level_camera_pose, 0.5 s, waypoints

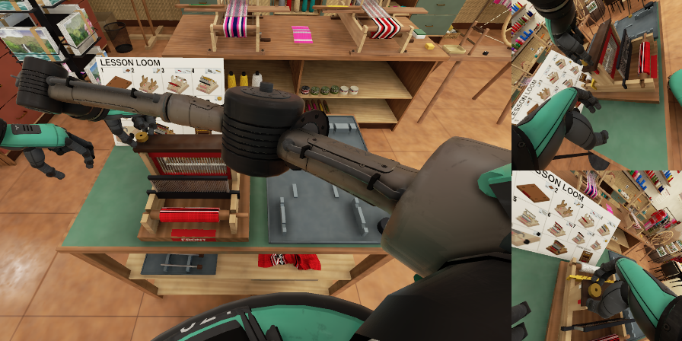R -277 382 406, 1 100 1, 43 -2 90, 34, tips 15 22 124, 24 71 126, 6 71 126, -10 42 57, -22 41 51. L -425 421 335, 0 100 0, -78 0 -63, 44, tips 15 -17 124, 24 -76 125, 6 -77 125, -10 -40 66, -21 -39 60. Base. Head -20 51. Camera 1428, 1 79 62, 100 -1 0
R431596352501600501543498590034t500500500i500500500m500500500r500500500l500500500 L394605334500600500422500437044t500500500i500500500m500500500r500500500l500500500 B500500500 E500500

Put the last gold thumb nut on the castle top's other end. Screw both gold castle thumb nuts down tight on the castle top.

R434591351501600501543498590043t500495500i500505499m500506499r500499507l501498507 L394605334500600500422500437045
